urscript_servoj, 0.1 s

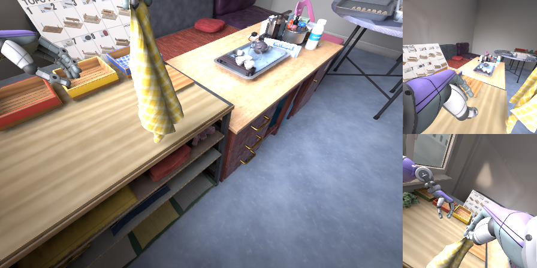R joints 138 19 -66 96 84 -75 38, 509 101 369, 4 20 -98, 70 70 17, 0, tips 13 49 122, 22 51 126, 3 52 128, -12 47 122. L joints 120 83 -79 101 119 -47 16, 540 291 227, 1 -64 -77, -99 8 -8, 26, tips 15 -27 125, 21 -67 125, 0 -69 128, -13 -68 122. Torso joints 300. Base. Head 0 50. Camera 196 0 436, 64 0 -77, 0 -100 0
servoj([2.4017, 0.3338, -1.1521, 1.6708, 1.4576, -1.3065, 0.6546]) # right
rq_move(255) # right
set_thumb([0.013, 0.049, 0.122]) # right
set_index([0.022, 0.051, 0.126]) # right
set_middle([0.003, 0.052, 0.128]) # right
set_ring([-0.012, 0.047, 0.122]) # right
servoj([2.0967, 1.4415, -1.3809, 1.7622, 2.0737, -0.8233, 0.2801]) # left
rq_move(185) # left
set_thumb([0.015, -0.027, 0.125]) # left
set_index([0.021, -0.067, 0.125]) # left
set_middle([0.000, -0.069, 0.128]) # left
set_ring([-0.013, -0.068, 0.122]) # left
set_torso([0.300])
set_base([0.000, 0.000, 0.0000])
set_head([0.0016, 0.8722])

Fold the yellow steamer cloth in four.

servoj([2.3840, 0.3150, -1.1189, 1.5717, 1.5394, -1.3058, 0.4425]) # right
set_thumb([0.021, 0.084, 0.099]) # right
set_index([0.018, 0.024, 0.111]) # right
set_middle([0.005, 0.035, 0.117]) # right
servoj([2.0584, 1.4560, -1.3914, 1.7709, 2.1343, -0.7713, 0.2806]) # left
rq_move(186) # left
set_middle([0.000, -0.070, 0.128]) # left
set_ring([-0.012, -0.068, 0.121]) # left
set_head([0.0006, 0.8725])
